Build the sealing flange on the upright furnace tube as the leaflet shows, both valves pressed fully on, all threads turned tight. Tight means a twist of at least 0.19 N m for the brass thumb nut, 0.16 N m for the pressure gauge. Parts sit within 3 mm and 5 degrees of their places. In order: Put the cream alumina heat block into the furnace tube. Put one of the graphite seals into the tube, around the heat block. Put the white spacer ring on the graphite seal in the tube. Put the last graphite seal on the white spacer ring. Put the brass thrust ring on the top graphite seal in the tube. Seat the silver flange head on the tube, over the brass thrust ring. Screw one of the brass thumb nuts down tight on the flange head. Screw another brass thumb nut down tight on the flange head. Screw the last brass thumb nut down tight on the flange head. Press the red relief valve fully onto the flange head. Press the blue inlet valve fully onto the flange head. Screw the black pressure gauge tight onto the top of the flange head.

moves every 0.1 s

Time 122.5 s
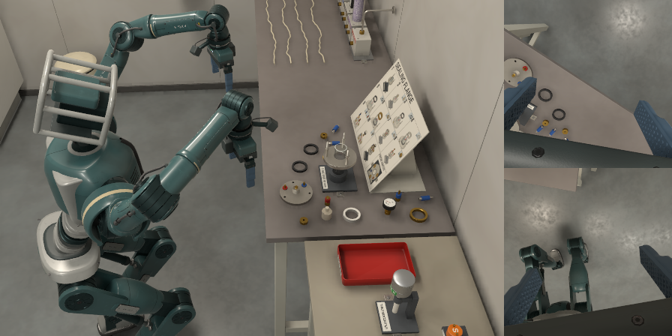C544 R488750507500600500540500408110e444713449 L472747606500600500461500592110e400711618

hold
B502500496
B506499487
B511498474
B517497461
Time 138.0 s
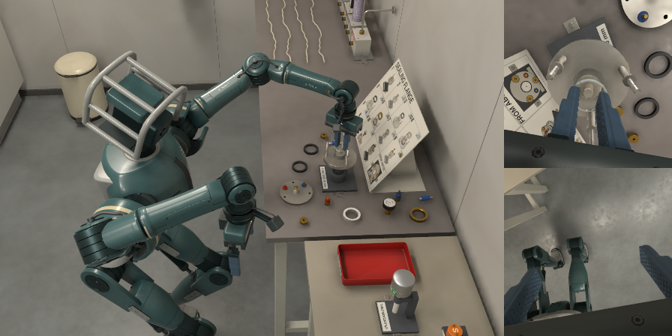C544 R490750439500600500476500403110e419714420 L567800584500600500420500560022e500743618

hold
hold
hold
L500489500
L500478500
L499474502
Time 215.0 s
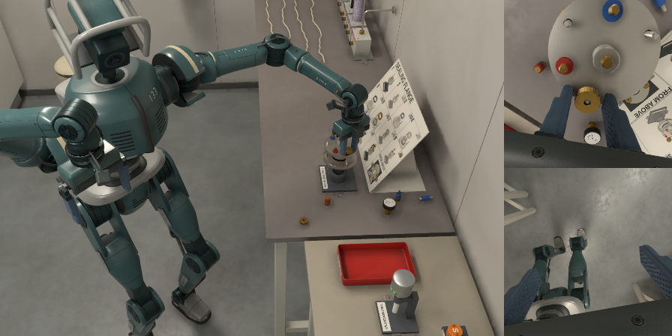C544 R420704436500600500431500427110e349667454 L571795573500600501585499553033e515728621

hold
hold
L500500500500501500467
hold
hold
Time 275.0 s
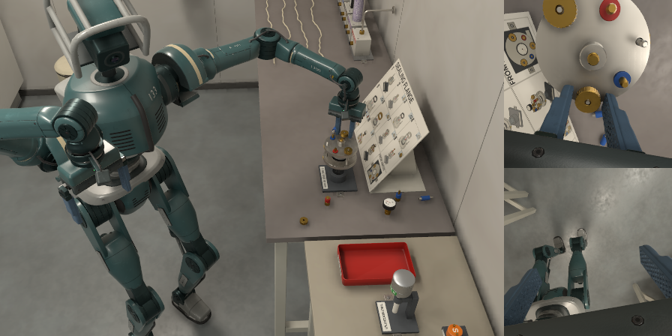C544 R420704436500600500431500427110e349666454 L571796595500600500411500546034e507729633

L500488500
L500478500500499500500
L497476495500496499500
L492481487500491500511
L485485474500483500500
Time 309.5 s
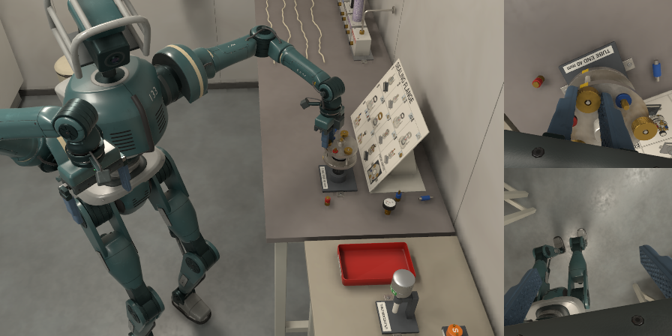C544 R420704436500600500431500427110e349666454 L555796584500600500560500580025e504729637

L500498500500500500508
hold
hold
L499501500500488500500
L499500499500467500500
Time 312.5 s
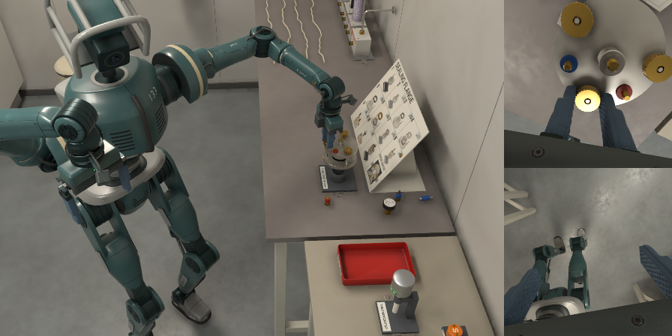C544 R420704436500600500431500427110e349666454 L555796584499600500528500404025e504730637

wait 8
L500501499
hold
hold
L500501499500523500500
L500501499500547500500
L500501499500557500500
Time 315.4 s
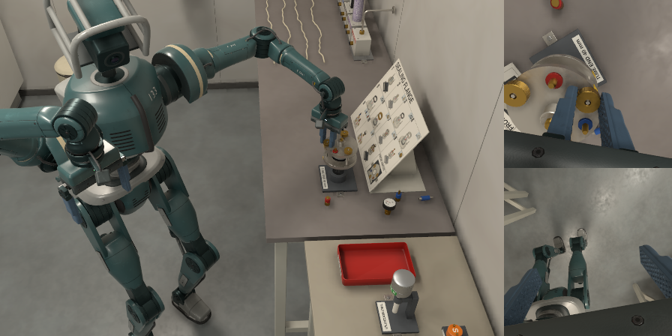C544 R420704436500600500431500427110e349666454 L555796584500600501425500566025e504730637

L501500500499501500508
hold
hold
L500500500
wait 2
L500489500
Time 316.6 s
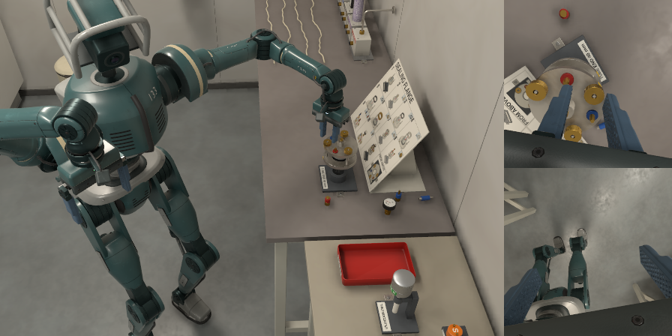C544 R420704436500600500431500427110e349666454 L556787578500600500428500569036e506733635

L500506460500506500500
L500509460500507500500
L500516464500508500500
L500524470500508500500
L500537478500508500500
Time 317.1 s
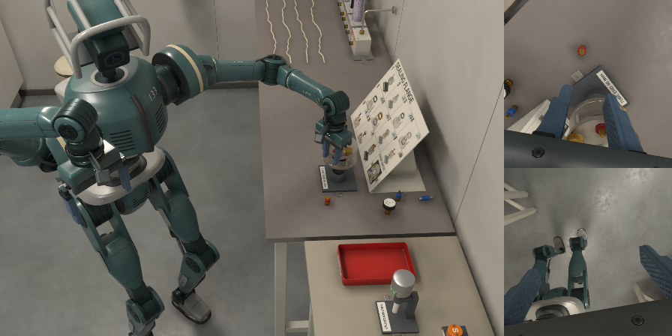C544 R420704436500600500431500427110e349666454 L556794559500600500437500578036e512747619

L500547485500507500500
L500553491500505500500
L500551495500503499500
L500542498
L501528500
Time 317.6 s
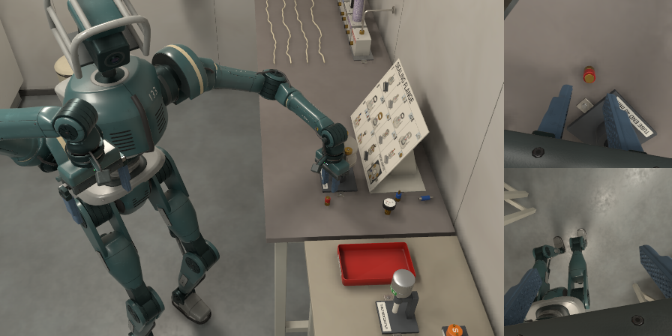C544 R420704436500600500431500427110e349666454 L556816554500600501444500583036e510756614

L500515500
L500505500
hold
hold
L500508500
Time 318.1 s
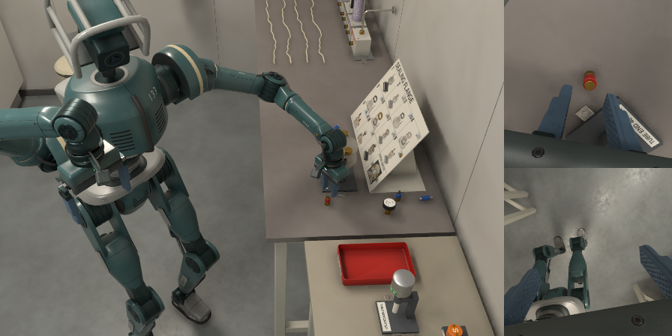C544 R420704436500600500431500427110e349666454 L556822554501600500444500583036e510758613

L499517500
L498524500
L499525500
L499523500
L499519500
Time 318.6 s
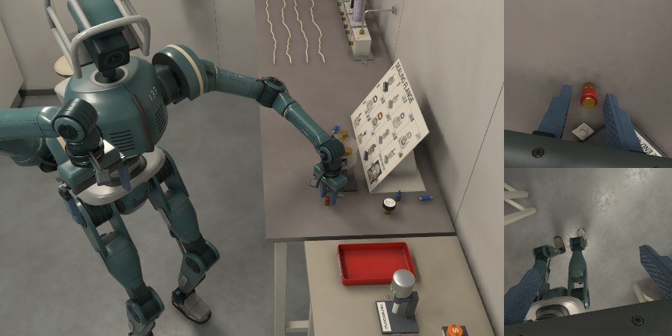C544 R420704436500600500431500427110e349666454 L555833554500600500444500583036e509762611

L500511501
hold
hold
L499500499499500501464
L500500500
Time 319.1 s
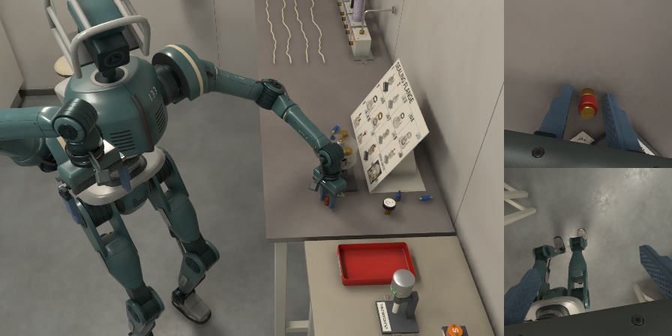C544 R420704436500600500431500427110e349666454 L555836554500600500444500583030e508763610

L500500500500500500500
hold
hold
hold
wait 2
L500487499
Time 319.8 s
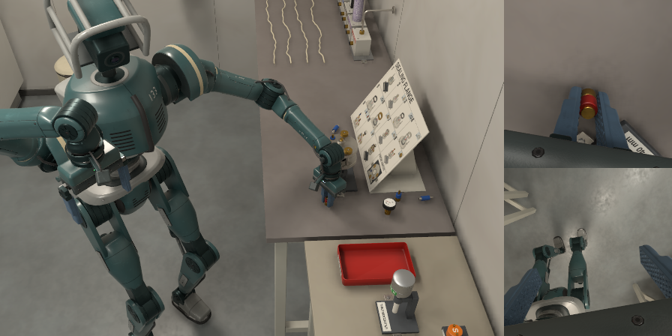C544 R420704436500600500431500427110e349666454 L555836554500600500444500583017e508763610

L499473498
L497459495
L495452494
L496446497500503500500e505485507
L497445503500508501500
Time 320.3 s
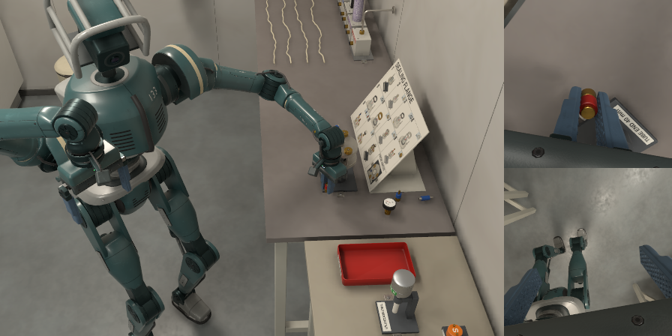C544 R420704436500600500431500427110e349666454 L553815552501600500445500583017e510756614

L499446509500516501500
L502449513500524500500
L505451520500530500500
L508456527501532500500
L513467535501530500500
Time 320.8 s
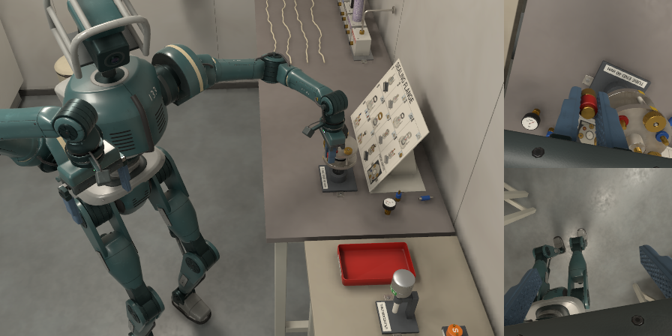C544 R420704436500600500431500427110e349666454 L555789561500600500486500599017e512743622

L516479539500527501500
L514492533500520501500
L510501522500512500500
L505504511
hold
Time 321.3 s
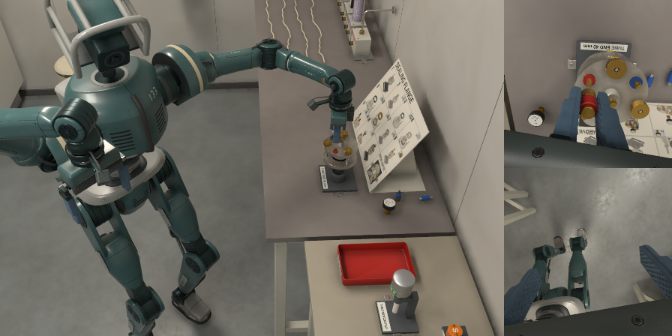C544 R420704436500600500431500427110e349666454 L561784575500600500516500599017e509736629

hold
hold
L501511500
L501520500
L500520500501501500500
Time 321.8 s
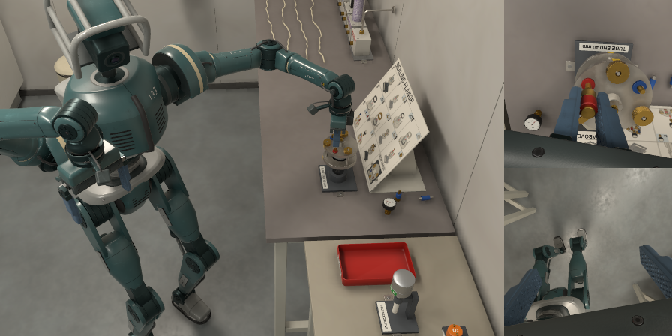C544 R420704436500600500431500427110e349666454 L561789575500600500516500599017e509737629

L500514500
L500511500
L500510500
L500511500
L500513500
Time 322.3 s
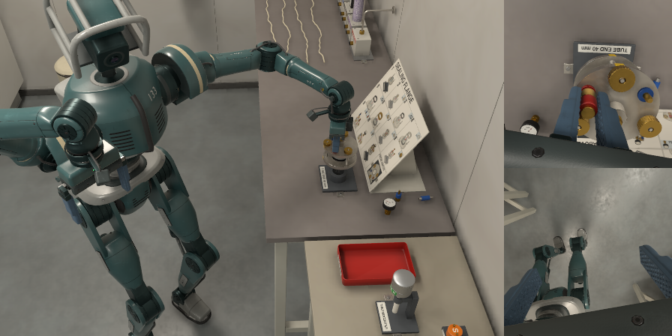C544 R420704436500600500431500427110e349666454 L561794575500600500517500599017e509739629

L500515500
L500518500500500500500
L500516500
hold
hold
L500510500
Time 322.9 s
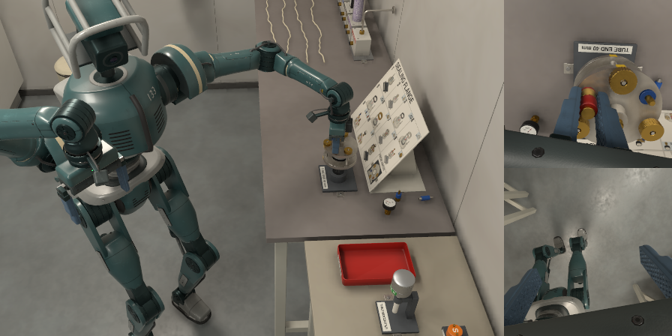C544 R420704436500600500431500427110e349666454 L561795575501600500517500599017e508739629

L500506500
L500502500
L500499500
L500498500
hold
hold
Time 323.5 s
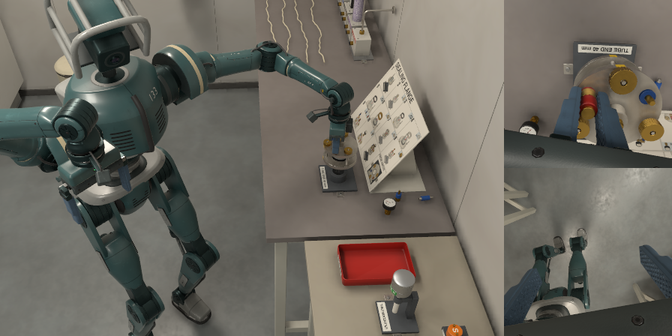C544 R420704436500600500431500427110e349666454 L561795575500600500517500599017e508739629

L500499499
L500500499500500500510
L500500500500500500509
hold
hold
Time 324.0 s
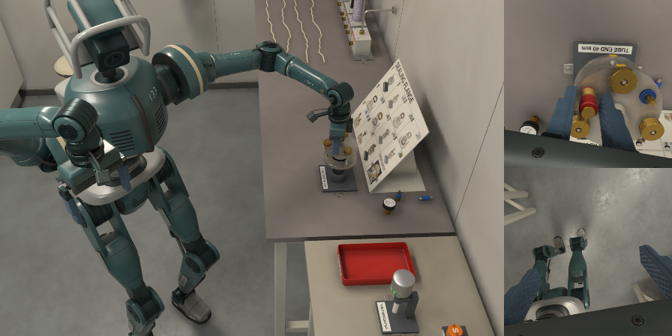C544 R420704436500600500431500427110e349666454 L561795575500600500517500599026e508739629

hold
hold
L500488500
L500476500500499500500
L500472500500496500500
L499476500500493500510
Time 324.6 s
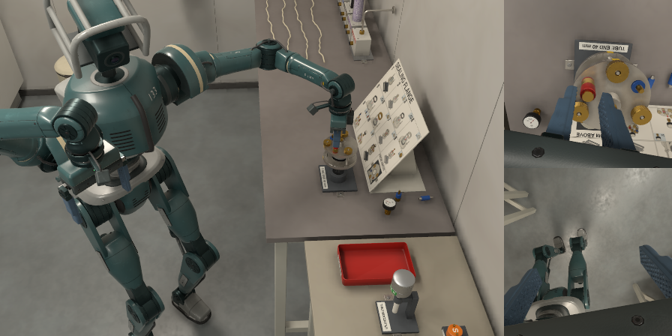C544 R420704436500600500431500427110e349666454 L561786575500600500513500599026e509737629

L500479500500489500500
L500483500500486500500
L500491500500490501500
hold
L500500500
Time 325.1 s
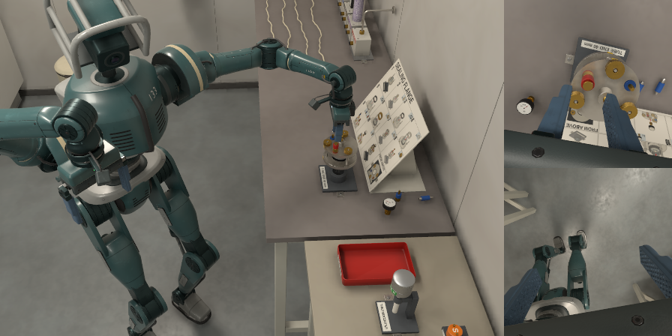C544 R420704436500600500431500427110e349666454 L561781575500600500498500600036e509736629

hold
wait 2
B504502499
B514507496
B528514493
L502503499500500500500 B540521490
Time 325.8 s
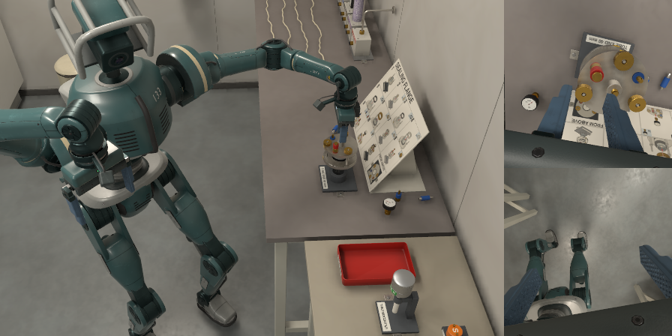C544 R424704434501600499430500428110e354666453 L567780572500600500500500600036e516736626

B548526487
L501501500 B551527486
B548525487
B540521490
B528515493
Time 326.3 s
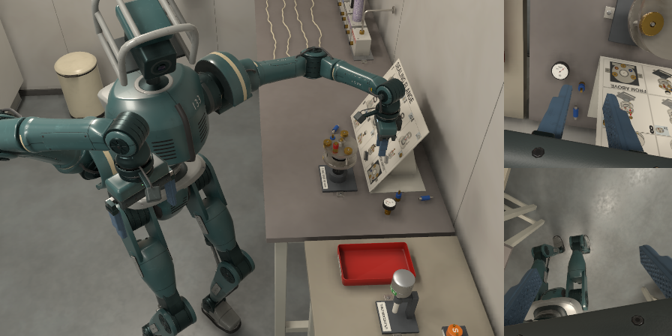C544 R447704425500600500427500431110e376666447 L595781556500600500504500600036e546736613

B513507496
hold
hold
hold
hold
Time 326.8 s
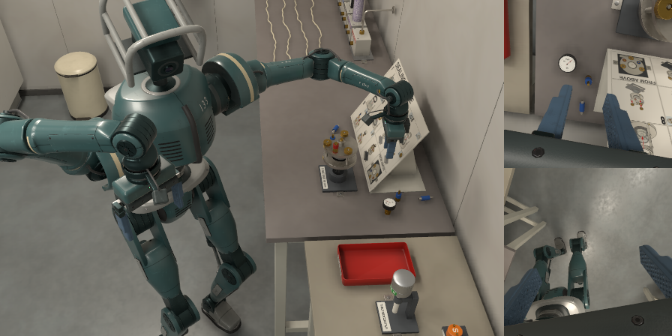C544 R448704424500600500427500432110e379666446 L598780554500600500505500600036e550736611

hold
hold
L507508493500492499500
L516517485500483497500
L526523481501474495500
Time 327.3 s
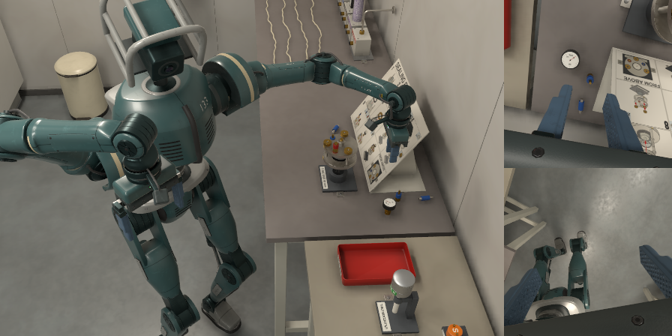C544 R449704424500600500427500432110e379666446 L601784551502600500493500600036e551739607

L531523483502468492500
L531523488503465490500
L528521494504465490500
L524521502505465492500
L518523507505465493500
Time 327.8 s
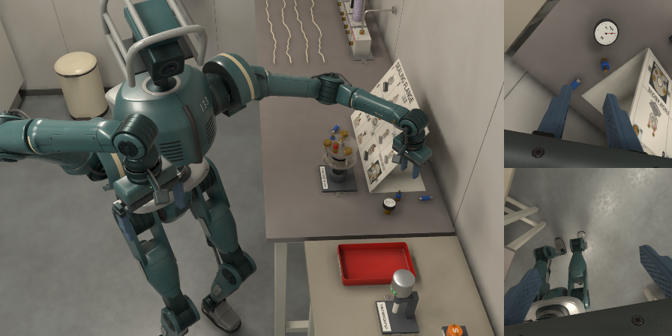C544 R449704424500600500427500432110e379666446 L616796547513598512437499578036e555747592

L510527512505465494500
L503530515504465496500
L497534514503465498500
L493537510501466499500
L492534506500472500500
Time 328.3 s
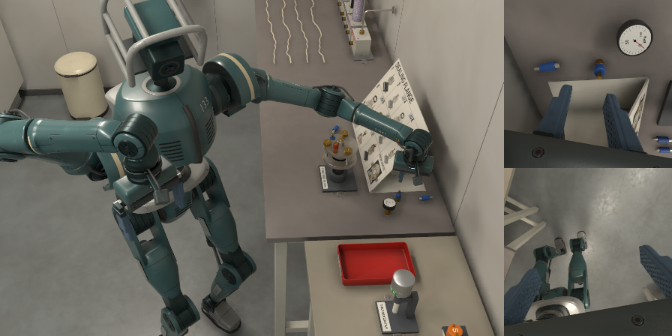C544 R449704424500600500427500432110e379666446 L617812553506597525403500525036e554753585

L494527503500480500500
L497516501500489500500
hold
hold
hold
hold
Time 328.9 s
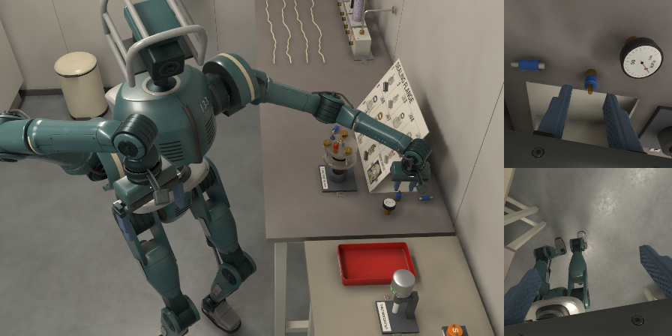C544 R449704424500600500427500432110e379666446 L615820554501597526400500506036e553756582

hold
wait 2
L497508503
L496517504500500499500
L497521505
L499520505
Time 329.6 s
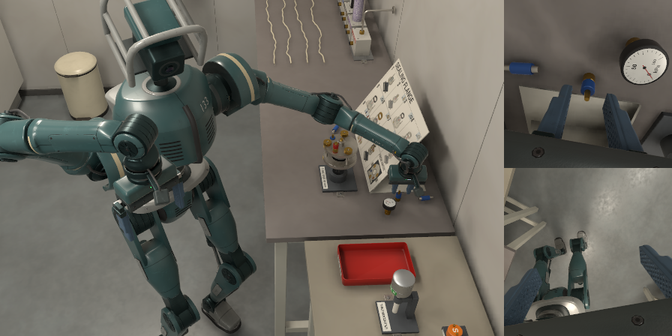C544 R449704424500600500427500432110e379666446 L614824555502597526400500507036e552758583

L499520505
L500520505
L501518505
L500516505
L500510503
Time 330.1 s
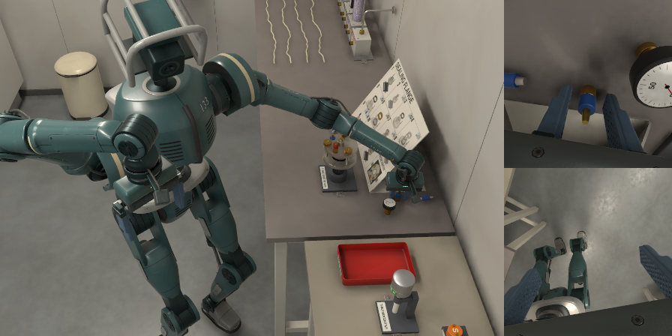C544 R449704424500600500427500432110e379666446 L614834558502597526400500506036e551761581

hold
hold
L500499499500500500464
hold
L500500500
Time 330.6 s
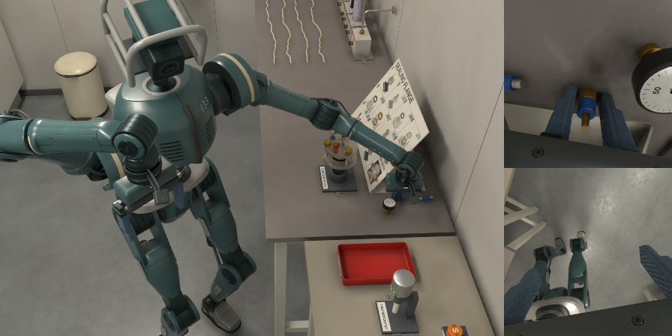C544 R449704424500600500427500432110e379666446 L614836558502597526400500506023e551761580

hold
hold
hold
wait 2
L500493500
L500485500500501500500e500499507
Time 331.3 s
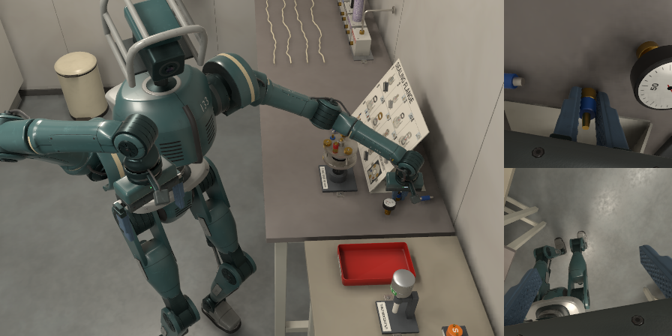C544 R449704424500600500427500432110e379666446 L614834558502597526400500507017e551761581

L498476498500506500500
L495469495500512500500
L492459494500520500500
L488452493500527501500
L484448498501532501500
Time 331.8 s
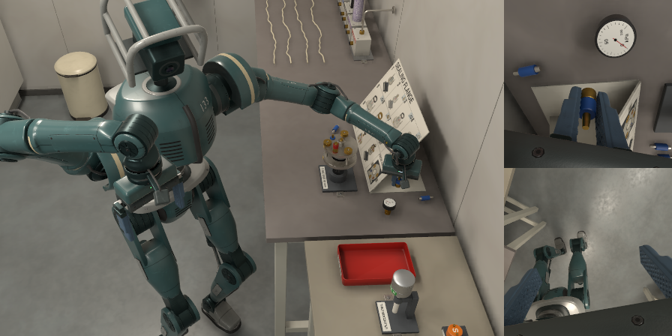C544 R449704424500600500427500432110e379666446 L610814555511597524408501539017e551755593

L481450504501533500500
L480454508500529500500
L479458510500523501500
L478463513500514501500
L477466516
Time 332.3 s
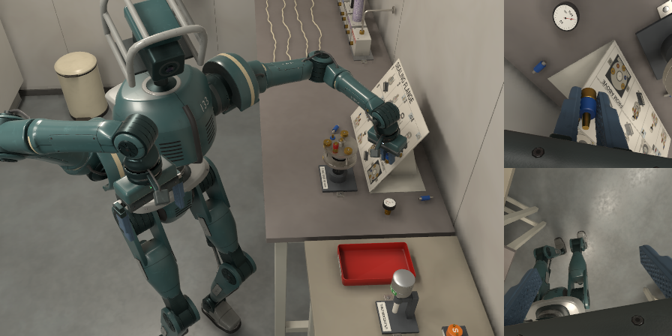C544 R449704424500600500427500432110e379666446 L599792560520596518431501573017e548739612

L473468520500501501500
L469467524
L464470528
L461476531
L460486533
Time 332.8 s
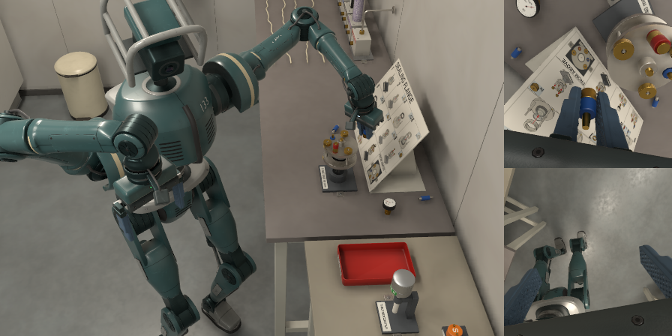C544 R449704424500600500427500432110e379666446 L581777574520596518432500573017e537709627

L459495535
L459503537
L462508535
L470512527
L480512518
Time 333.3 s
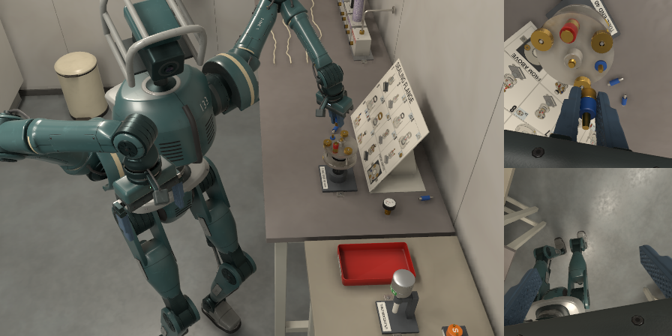C544 R449704424500600500427500432110e379666446 L563779590519597518431500573017e516688633

L490508509
hold
L500500500
hold
L500502500
L500511500
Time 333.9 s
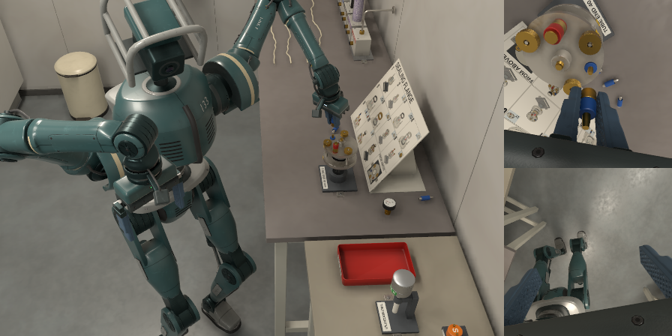C544 R449704424500600500427500432110e379666446 L561782592519597518431500572017e514686633

L500520501499500501500
L501522501
L501519500
L500513500
L500509500
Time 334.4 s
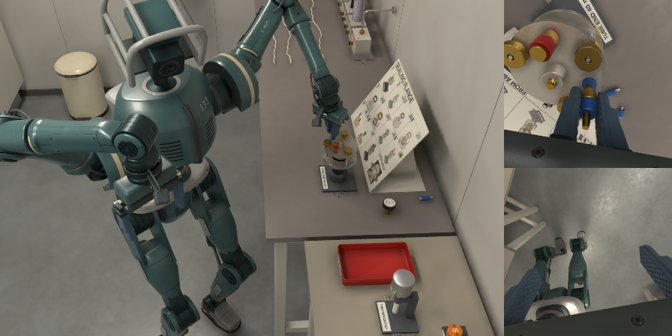C544 R449704424500600500427500432110e379666446 L561792593518597517431500572017e519690632

L500508500
L500510500
L501511500
L501512501
L501513501
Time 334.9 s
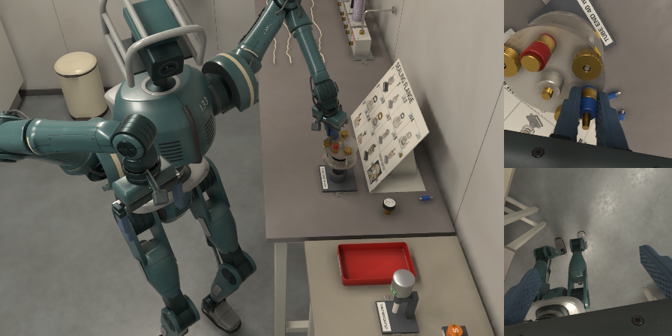C544 R449704424500600500427500432110e379666446 L561795593518597517431500572017e522692632

L501514501
L502515501
hold
hold
L501511501
L501506501
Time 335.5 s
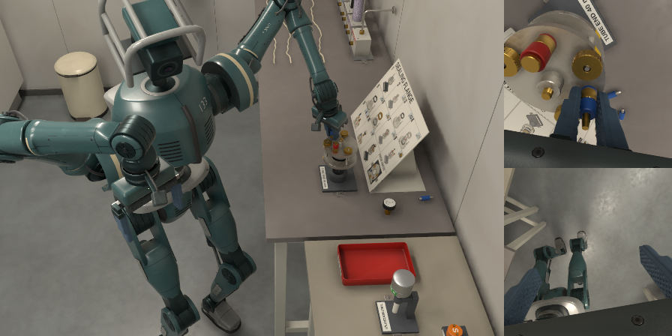C544 R448704424500600500427500432110e379666446 L561795593519597518431500572017e522693632

L500502500e497502503
L500499500
L500498500
hold
hold
L500499500
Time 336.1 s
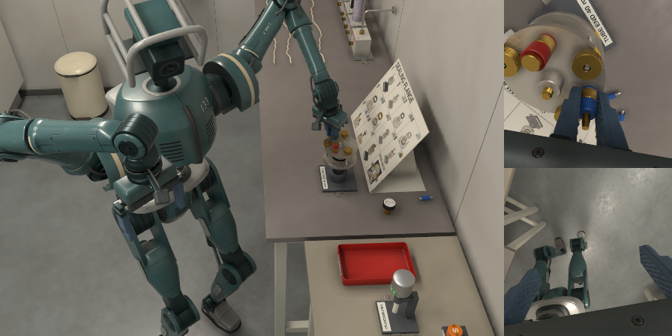C544 R449704424500600500427500432110e379666446 L561795593518597517431500572017e521693633

L500500500500500500510
L500500500500500500509
hold
hold
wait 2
L500487500
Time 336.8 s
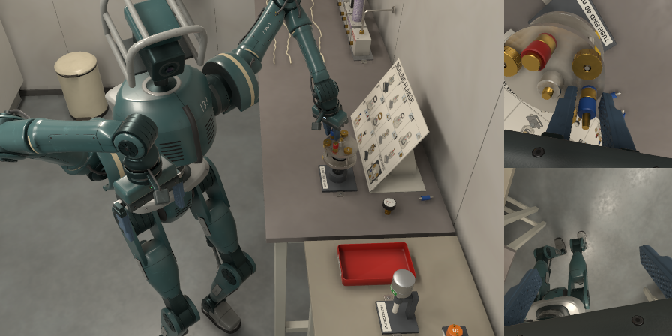C544 R449704424500600500427500432110e379666446 L561795593518597517431500572026e521693633

L500474500
L500468500500499500500
L502471497499497500534
L509476486497491500500
L518482473495483499500
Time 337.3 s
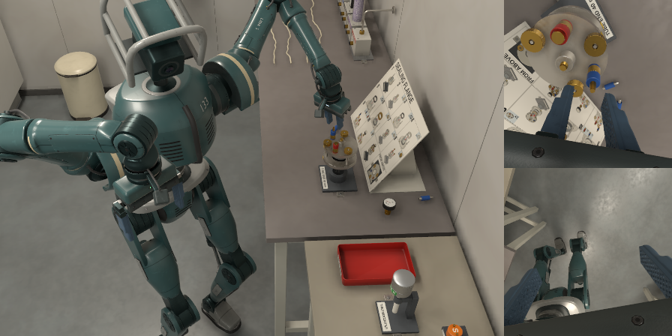C544 R449704424500600500427500432110e379666446 L562781590517597516427502568037e515688633

L526487462493474499500
L530491457492468499500
L532496454492466499500
L534502454492468499500
L534513459494475500500
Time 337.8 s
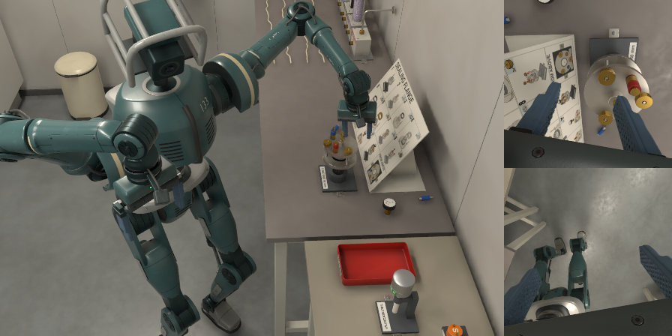C544 R449704424500600500427500432110e379666446 L578777568511599511402509520060e536708627

L533525464495483501500
L530536469496492502500e524568469
L529541472497498502500e516555469
L527544474497501502500
L526547477497501502500
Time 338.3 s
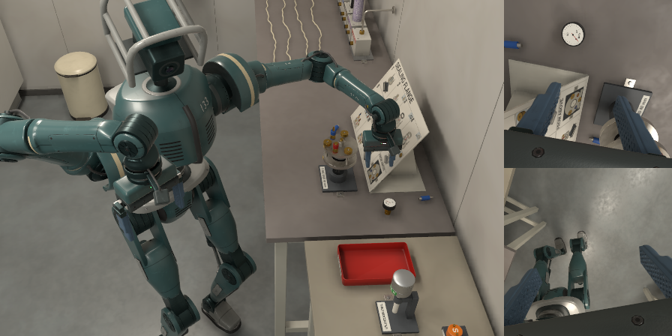C544 R449704424500600500427500432110e379666446 L593795552505600505400504503060e548741611

L525548479497501502500
L523547481497501502500
L517541487497501501500
L511531492498501500500
L505517497
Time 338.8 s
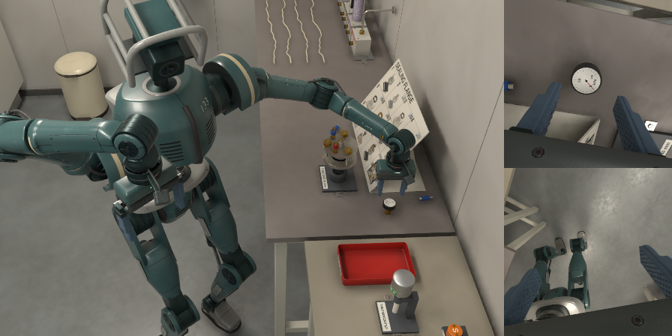C544 R449704424500600500427500432110e379666446 L603817544499600501400499503060e550755597

hold
hold
hold
hold
L500511500
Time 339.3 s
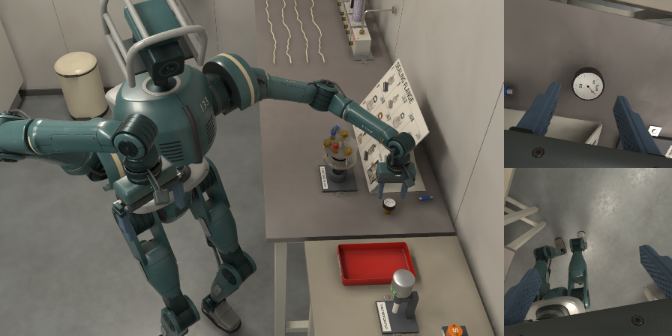C544 R449704424500600500427500432110e379666446 L603818543500600500400500503060e550755596

L500521500
L500526500
L501522500499500500500
L500513500
L500504500
